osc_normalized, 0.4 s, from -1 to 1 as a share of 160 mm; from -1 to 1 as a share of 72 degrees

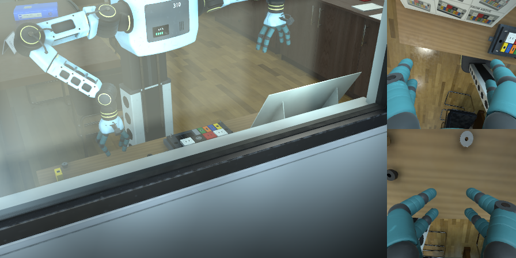R 220 -333 71, -1 1 -100, -15 -99 -1, 44, tips 18 -30 131, 19 30 131, -19 30 131, -19 -30 131. L 322 360 338, 0 0 -100, 0 -100 0, 112, tips 19 66 131, 19 -66 131, -19 -66 131, -19 66 131. Base. Camera 1537 -896 966, -71 49 -51, 59 81 -3

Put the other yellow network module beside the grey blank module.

[-0.124, -0.684, -0.012, -0.001, 0.001, -0.006, 0.22, 0.000, 0.000, 0.000, 0.000, 0.000, 0.000, 0.000, 0.000, 0.000, 0.000, 0.000, 0.000, -0.001, -0.002, 0.001, 0.000, 0.000, 0.000, -1.00, 0.000, 0.000, 0.000, 0.000, 0.000, 0.000, 0.000, 0.000, 0.000, 0.000, 0.000, 0.000, 0.000, 0.000, 0.000]
